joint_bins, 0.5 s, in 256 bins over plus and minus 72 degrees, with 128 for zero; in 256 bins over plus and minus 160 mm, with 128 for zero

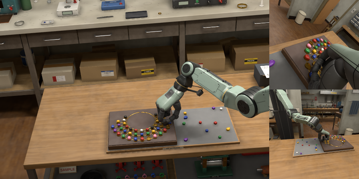R joints -13 44 50 36 -85 -78, 695 268 45, 1 1 -100, 0 100 1, 0, tips 23 47 126, 26 62 128, 8 52 81, -14 49 73. Torso joints 699. Camera -637 890 1216, 78 -28 -56, -38 -92 -7

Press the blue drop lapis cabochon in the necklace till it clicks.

132 120 150 128 117 136 5 127 113 131 125 145 132 128 128 135 128 127 134 128
